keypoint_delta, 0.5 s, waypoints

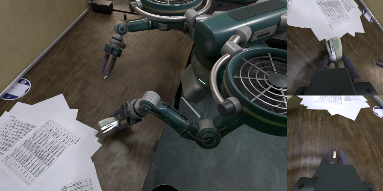R -196 799 862, -37 77 -53, -82 0 58, 31. L -114 770 538, -58 79 20, -35 -46 82, 46. Camera 834, 0 75 66, 100 0 0

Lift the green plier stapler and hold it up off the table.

R513468463514515513506514518 L507510512473457507463471538
